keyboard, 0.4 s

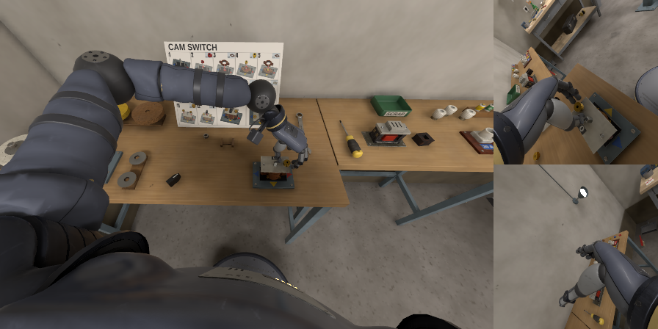R 504 65 121, -20 4 98, 98 0 20, 96, tips 15 -12 123, 21 106 124, 4 106 125, -13 107 122, -28 104 102. L 124 444 310, -1 100 0, -95 -1 31, 29, tips 15 -25 124, 24 -69 125, 6 -69 126, -10 -41 63, -22 -39 58. Head 14 56. Camera 1392, 0 83 56, 100 0 0

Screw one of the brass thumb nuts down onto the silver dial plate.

L> d1 f1 s2 q28 ring 0 0 3
